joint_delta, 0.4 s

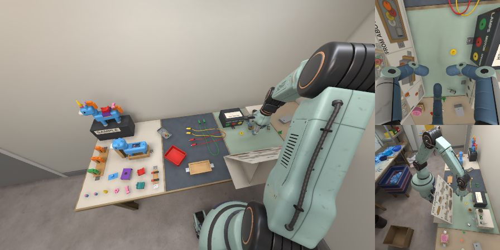R joints 34 33 101 5 40 -3, 419 -284 135, 1 0 -100, 83 -56 1, 38, tips 0 -27 132, 24 13 133, -23 14 132. Torso joints 305. Base. Camera 45 196 748, 61 -11 -78, -18 -98 0

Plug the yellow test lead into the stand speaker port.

R464591412497492221500t500500501i500500500m500500500 B500500500
